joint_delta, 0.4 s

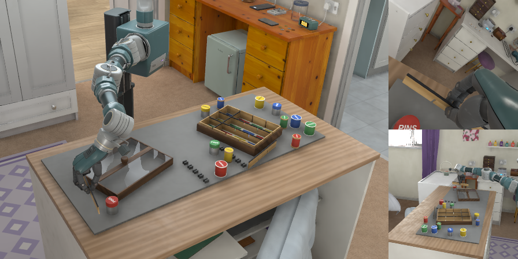R joints 108 70 -119 27 -113 86 -97, 353 -796 1032, -1 0 -100, -59 -81 1, 0, tips 15 39 124, 23 53 125, 6 52 125, -10 43 56, -22 42 50. Torso joints 678. Base. Camera 1087 -1646 1913, -36 78 -52, 90 44 4

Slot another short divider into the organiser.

R649628504871374606545500t501514495i498492497m499493496r500500500l500500500 B500500500
